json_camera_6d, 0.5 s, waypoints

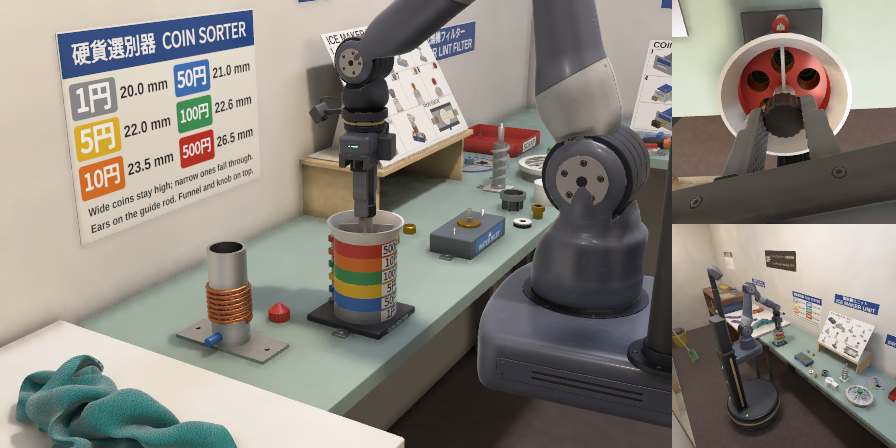R 45 -29 1277, 2 94 33, 32 -32 89, 31. Base. Camera 586, -1 -94 -33
{"arm": {"position": [0.045, -0.029, 1.277], "rotation": [-0.947, -0.091, 0.309, 0.322, -0.317, 0.892], "gripper": 0.031}, "base": [0.000, 0.000, 0.000]}

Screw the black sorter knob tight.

{"arm": {"position": [0.045, -0.030, 1.276], "rotation": [-0.990, -0.031, 0.139, 0.141, -0.329, 0.934], "gripper": 0.046}, "base": [0.000, 0.000, 0.000]}
